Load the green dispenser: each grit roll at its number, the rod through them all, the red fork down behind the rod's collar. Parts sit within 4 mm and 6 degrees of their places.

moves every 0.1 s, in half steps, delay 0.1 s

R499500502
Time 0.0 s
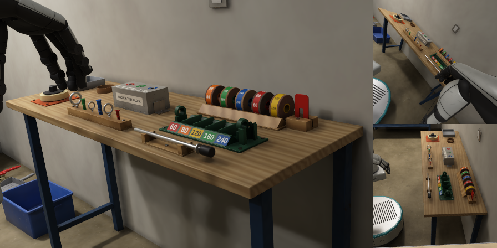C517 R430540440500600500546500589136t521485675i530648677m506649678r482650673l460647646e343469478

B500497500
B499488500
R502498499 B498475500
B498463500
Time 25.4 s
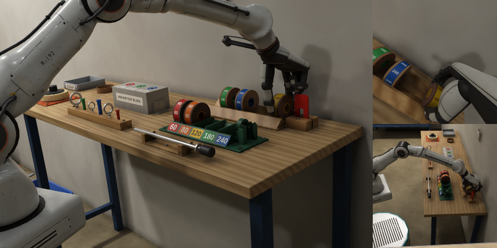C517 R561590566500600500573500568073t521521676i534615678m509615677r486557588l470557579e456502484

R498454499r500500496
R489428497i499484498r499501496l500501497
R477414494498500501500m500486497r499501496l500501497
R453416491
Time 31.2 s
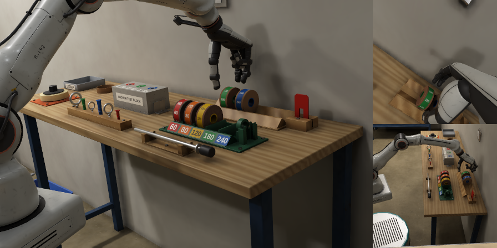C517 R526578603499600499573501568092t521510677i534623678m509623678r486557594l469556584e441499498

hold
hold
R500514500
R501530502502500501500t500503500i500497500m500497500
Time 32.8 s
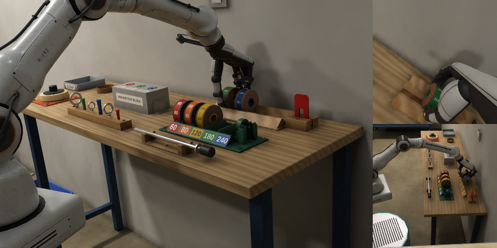C517 R526591603499600501573500568078t521517677i534616678m509616678r486557594l470556584e442501499

Rt502529496i499486499m499487498r500500496
R499494498t502526496r500500496l501501496
R499476498t502529495i499484498m500485497r500500496l501501496
R499452496r500501496
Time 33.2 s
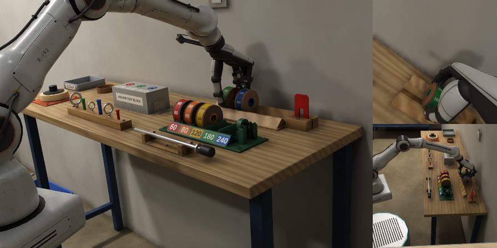C517 R526590603499600500573500568073t522521676i533614678m509615678r486557588l470557578e442501499

R498422488r500501496l500501497
R494410475m499485497r500501496l500501497
R489414449
R484434425r499501497l500501497
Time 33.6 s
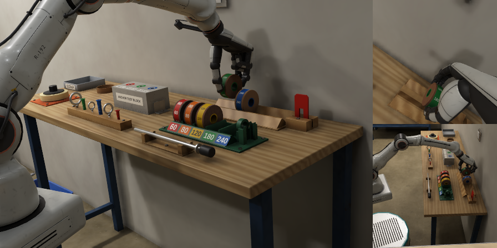C517 R526575600500600501573500568073t522520676i534614678m509614677r486558583l470558575e438493493

R483460407
R478480400r499502498l500501498
R480496398
R478498398
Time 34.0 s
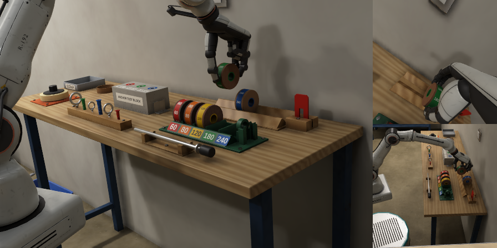C517 R521567578500600502573499568073t522520676i534614678m509614677r486560580l469559572e430481478

R478500394t501529495r500502499
R479500396
R480506398
R479514404
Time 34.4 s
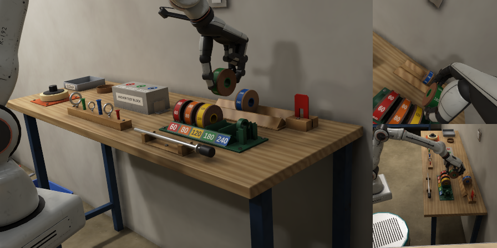C517 R517568556500600502573499568073t521520676i534614678m509614677r486561580l469559572e420474465

R486524431
R491530457
R494522481
hold
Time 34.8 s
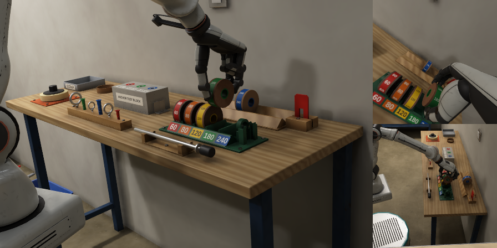C517 R515573545499600501573500568073t521520676i534614678m509614677r486561580l469559572e417472461

hold
hold
R501514502
R501532502
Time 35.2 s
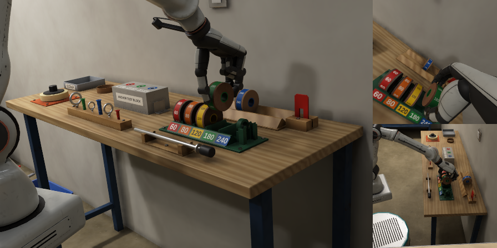C517 R515573545499600501573500568073t521520676i534614678m509614677r486561580l469559572e418472461

R500548500498500499500
R500552500
R498548499
R497542497
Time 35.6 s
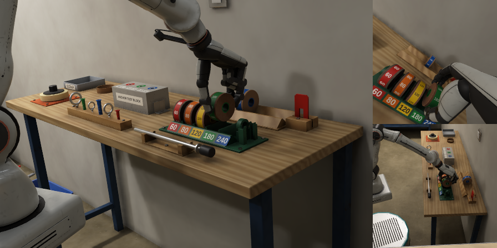C517 R515584546500600499573501568073t521520676i534614678m509614677r486561580l469559572e421474464

R499530498
R499524498502500499500t501522497i499488499m500489498
R499512498t500507500i500496500m500496500
Rt500499500i500501500m500501500
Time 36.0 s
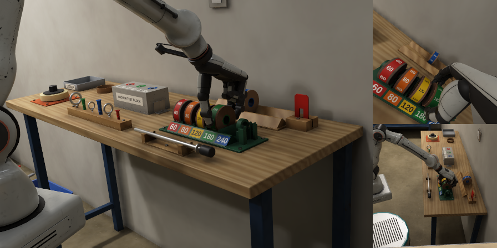C517 R515591546500600500573500568073t521520676i534614678m509614678r486561580l469559572e423475466

Rt500499500
Rt500499500i500502500m500502500
Rt500499500i500502500m500502500
Rt500497500i500504500m500504500
Ri500502500m500502500
Rt500497500r500499502l500499502
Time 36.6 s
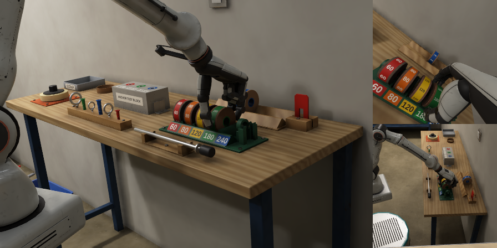C517 R515591546500600500573500568082t521516677i534618678m509619678r486561580l469559572e423475466

Rt500499500r500500505
Rr500499506l501497507
Rr500499504l501498505
Rr500496506l501497505
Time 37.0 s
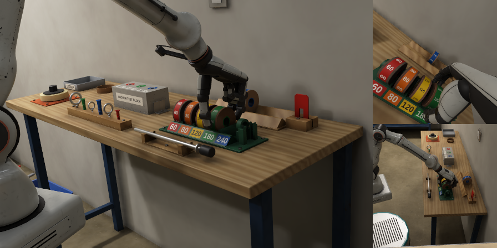C517 R515591546500600500573500568083t521514677i534619678m509619678r486560585l469556577e423475466

Rr500498507l501498504
Rr500498505
R498494499t500497500i500503500m500503500r500500503l501500502
R500478500t500495500i500504500m500504500r500500502l500501502
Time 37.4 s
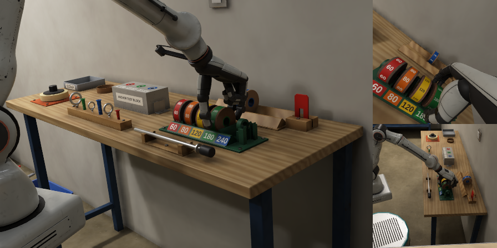C517 R515591546500600500573500568083t521514677i534619678m509619678r486557592l470554582e423475466

R501456504i500504500
R507434517l500501502
R516426531
R529440554
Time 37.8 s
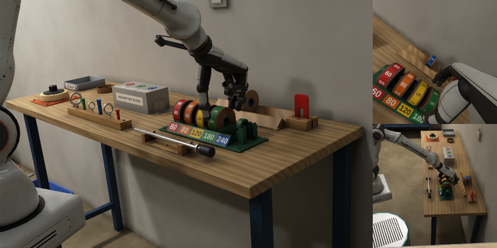C517 R517578549500600500573500568092t521510677i534623678m509623678r486557594l470555585e421474465

R538462576
R542486585
R544496589500502500500
R544500589
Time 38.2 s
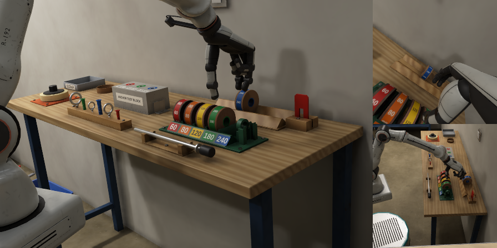C517 R526574567499600499573501568092t521510677i534623678m509623678r486557594l470555585e431481476

R544500589
R542504585
R541508580
R530518558
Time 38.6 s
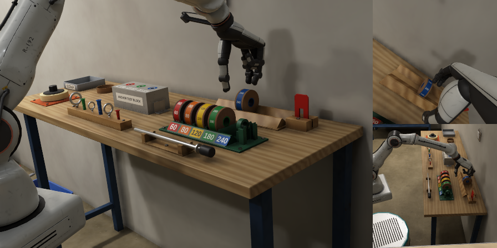C517 R534574583499600499574502568092t521510677i534623678m509623678r486557594l470555585e442493489

R519522534
R507516515
hold
hold
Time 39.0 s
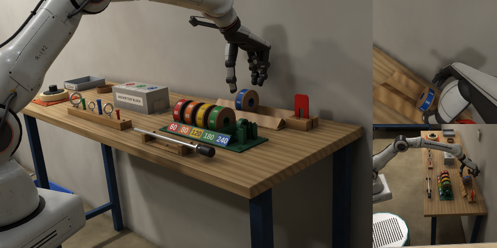C517 R538578591499600499574501568092t521510677i534623678m509623678r486557594l470555585e445498493

hold
R500514500502498499500
R498530501t501503500i500497500m500497500
R498542501t501504500i500498500m500498500l501500500
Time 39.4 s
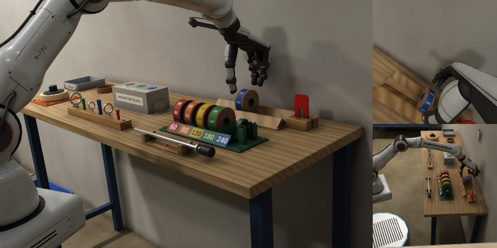C517 R538580591500600500573500568092t521510677i534623678m509623678r486557594l470555585e445498493

R498540501t501512500i499494500m500495500r500500497l501501497
R499538498t500502500i500499500m500499500r499500500l501500500
R499532498r500500501l500500501
R499516498i500501500
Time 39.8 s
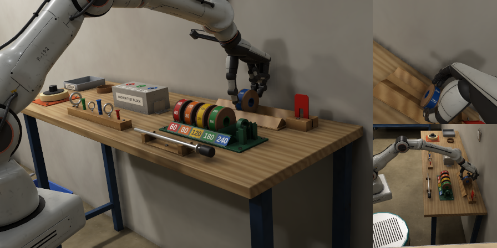C517 R538589591499600500573500568081t522517677i533619678m509619678r486557593l470556584e446500494

R498504499t500498500
hold
Rt500503500i500497500m500497500
Rt500509500i500492500m500492500
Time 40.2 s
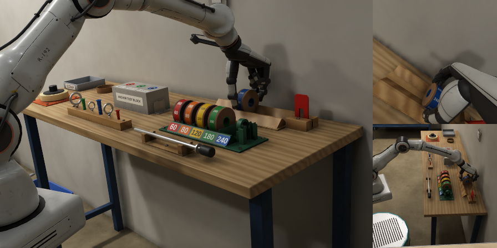C517 R538591591500600500573500568084t521514677i533619678m509619678r486557594l470556585e446500494

Rt500503500i500499500m500499500
Rt500511499i500495500m500496499r500500497l500500498
Rt501521497i499491499m500491498r500500496l501500496
Rt502528496i499486499m499486498r500500496
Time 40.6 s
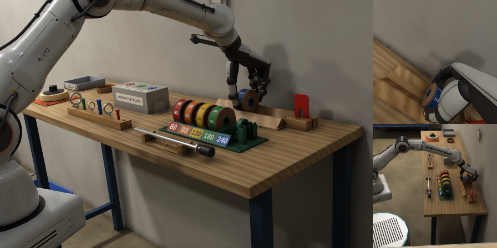C517 R538591591500600500573500568074t521520676i533615678m509615677r486557592l470556583e446500494

R499494498m499487498r500500496l501501496
R499476498t502529495i499484498m499484497r500500496l501501496
R499454498m500485497r500500496
R495426491r500501496l500501497
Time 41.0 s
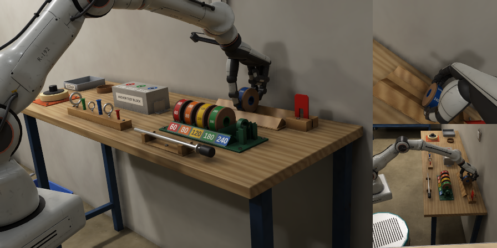C517 R538584591500600501573500568073t521520676i533614678m509614678r486557586l470557577e446499493

R491412478r499501496l500501497
R486414454
R482434432r499501497l500501497
R477460415
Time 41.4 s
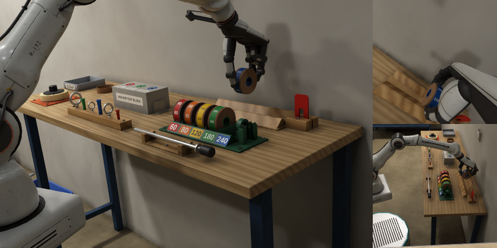C517 R535568580500600501573499568073t521520676i533614678m509614678r486558582l469558574e440490485

R474480407r500502498l500501498
R473494402
R473498402r500502498
R473500402
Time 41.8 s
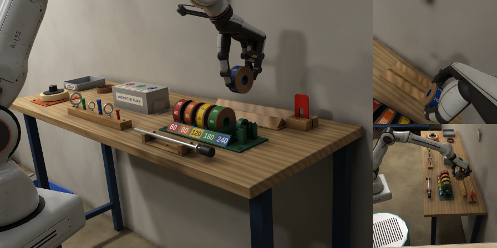C517 R530567562500600501573499568073t521520676i533614678m509614678r486560580l469559573e430479472

R472500400
R473506404
R475514409
R480524435
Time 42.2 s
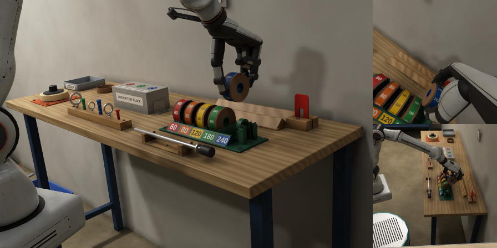C517 R525569541500600501573499568073t521520676i533614678m509614678r486560580l469559572e421473461

R488528462
R495520483
hold
hold
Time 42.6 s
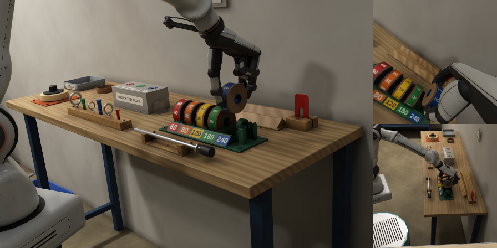C517 R523573536500600501573500568073t521520676i533614678m509614678r486560579l469559572e420473460

hold
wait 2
R498498501
hold
hold
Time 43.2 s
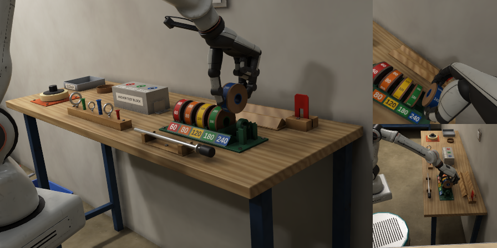C517 R523573537500600500573500568073t521520676i533614678m509614678r486560579l469559572e420473460

R498498499
hold
R498500499
R498514501
R498532501
R500548500
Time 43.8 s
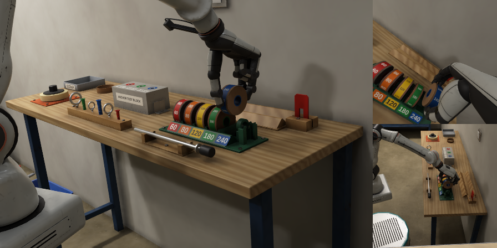C517 R523576537500600500573500568073t521520676i533614678m509614678r486560579l469559572e421473461

R499554498
R499552496
R501542496
R501532496
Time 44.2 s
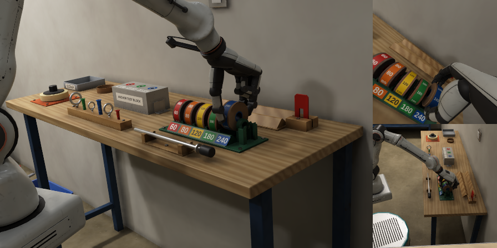C517 R524587537499600500573500568073t521520676i533614678m509614678r486560579l469559572e425475463

R499524498t501522497i499489499m500489498
R498512499t500508500i500496500m500496500
Rt500499500i500501500m500501500
Rt500499500i500501500m500501500
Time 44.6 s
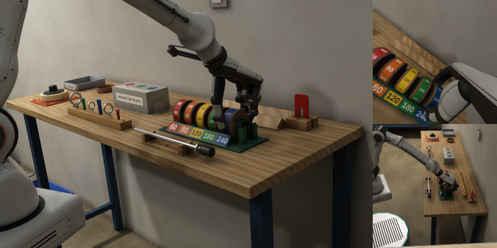C517 R524591536500600500573500568076t521519677i534616678m509616678r486560579l469559572e426475464

Rt500499500i500502500m500502500
Rt500498500i500502500m500502500
Rt500497500i500503500m500503500
hold
Rt500497500i500501500m500501500r500498503l500499502
Rr500497509l501497508
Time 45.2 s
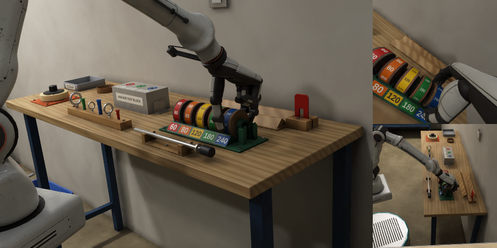C517 R524591536500600500573500568082t521516677i534619678m509619678r486560580l469559572e426475464

Rt500499500m500499500r500500507l500499506
Rr500499504l500499503
Rr500500503l500500502
Rl501500502
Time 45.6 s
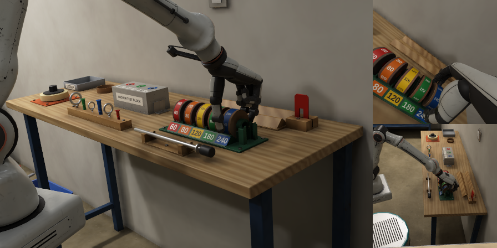C517 R524591536500600500573500568083t521514677i534619678m509619678r486558588l469557579e426475464

Rr500500503l501500502
R499494498t500497500i500502500m500503500r500500503l501500502
R499478498r500500503l500500502
R496456499t500503500i500497500m500497500r500499503l501499503
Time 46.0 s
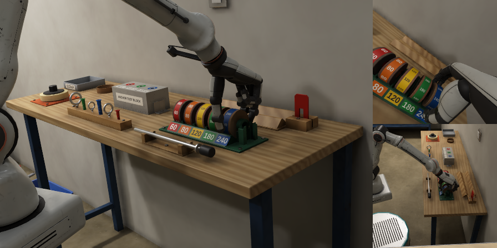C517 R524590536500600500573500568086t521513677i534620678m509620678r486558592l469557582e426475463

R484432496t500510500i500490500m500490500
R466422491t500512500i500488500m500488500
R438438483t500511500i500488500m500488500
R415464475498498501500t500510500i500488500m500488500
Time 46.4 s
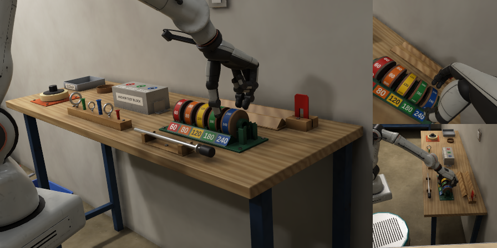C517 R519576535500600501573499568066t521523677i534610678m509610678r486557594l470556584e415471458

R404486472t500509500i500488500m500488500
R402496473t500509500i500488500m500488500
R402506473t500510500i500489500m500490500
R404516472t500510500i500495500m500495500
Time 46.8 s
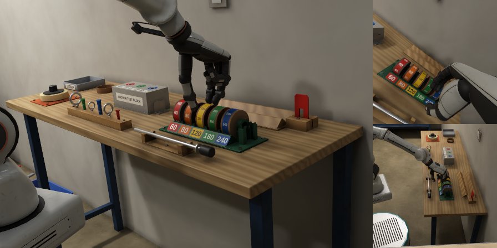C517 R499574529501600500573499569039t521534677i534594678m509594678r486557594l470556584e398469447

R420540478499500502500t500502499
R441562484t501510497i499494498m499493498r500501497l500500498
R466566491t500503500i500499500m500499500r499500500l500500501
R486550496t500507499i500497499m500497499r500500499l500500499
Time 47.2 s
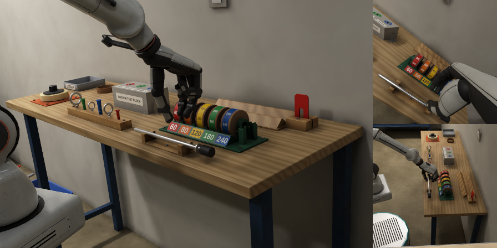C517 R483585525501600500573499568020t522545675i533587677m509587677r486557592l470556583e392469443

R498526499t501513497i499494499m500495498r500500496l500501497
Rt500498500i500501500m500501500r500500501l500500501
Rt499494502
Ri501505501m500505502r500500503l500500502
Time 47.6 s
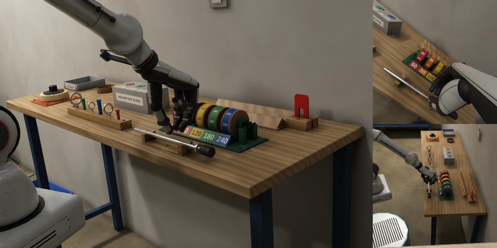C517 R483588525500600500573500569016t522549675i533586677m509586676r486557592l469556583e394469444

R499502498l501500501
R500512500
R500524500
R500530500
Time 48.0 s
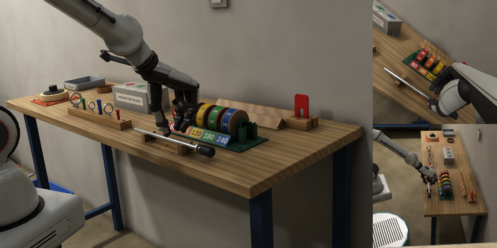C517 R483590525500600500573500569024t521544677i534589678m509589678r486557594l470555585e396469445

R501530498502502499500
R501526498
R499520498
hold
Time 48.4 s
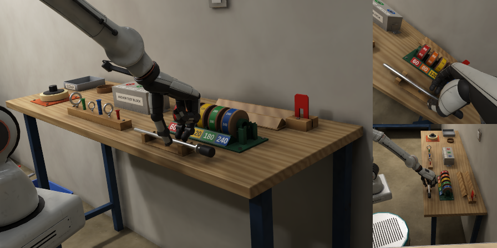C517 R483596525500600500573500568024t521544677i534589678m509589678r486557594l470555585e399469448

R500502500500500500500
hold
Rt500503500i500499500m500497500
Rt500506500i500496500m500495500
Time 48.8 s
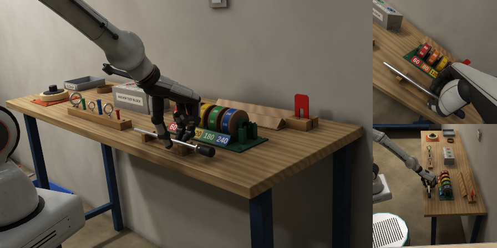C517 R483597525500600500573500568024t521544677i534589678m509589678r486557594l470555585e399469448

Rm500495500
Rt500505500i500496500m500495500
Rt500504500i500496500m500495500
Rt500504500i500496500m500495500
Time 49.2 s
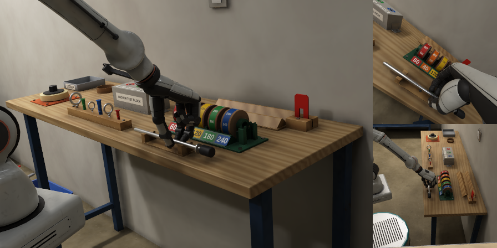C517 R483597525500600500573500568012t521550677i534584678m509583678r486557594l470555585e399469448

Rt500504500i500496500m500500499
Rt500505498i499499499m500497498
Rt501515495i498494498m499491496r500501496l500500497
Rt503524490i498489495m499486494r500500496l501500496
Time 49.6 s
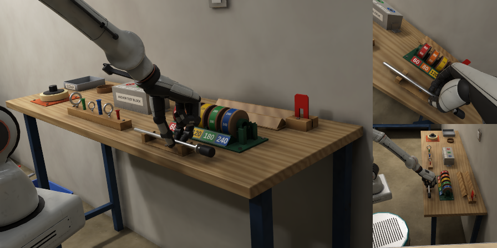C517 R483597525500600500573500568008t521553676i533582678m509582678r486557593l470556584e399469448

R499496498t503527489i498487495m499485493r500500496
R501478498r500500496l501501496
R507460494t503526490r500500496
R530456481r500501496l501501497
